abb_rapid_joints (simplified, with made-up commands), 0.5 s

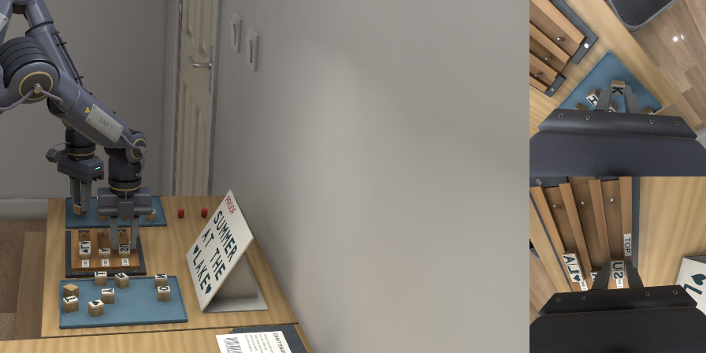R joints -28 65 6 78 -29 52 -48, 484 80 40, 0 0 -100, 98 17 0, 29. L joints 28 29 16 123 -53 35 -98, 361 283 39, 0 0 -100, -77 64 0, 23. Torso joints 498. Base. Camera 644 -1494 796, 8 93 -35, 100 -6 8
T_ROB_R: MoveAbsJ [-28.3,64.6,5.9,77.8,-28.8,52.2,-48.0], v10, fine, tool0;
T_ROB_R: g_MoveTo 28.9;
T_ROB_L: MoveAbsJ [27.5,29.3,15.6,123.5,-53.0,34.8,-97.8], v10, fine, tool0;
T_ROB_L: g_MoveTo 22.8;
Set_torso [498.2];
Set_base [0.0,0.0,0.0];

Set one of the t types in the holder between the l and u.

T_ROB_R: MoveAbsJ [-23.5,53.9,4.9,91.1,-29.8,48.4,-49.9], v150, fine, tool0;
T_ROB_L: MoveAbsJ [8.2,31.1,14.6,121.2,-45.9,39.9,-58.4], v200, fine, tool0;
T_ROB_L: g_MoveTo 0.0;
Set_base [0.1,0.0,0.0];
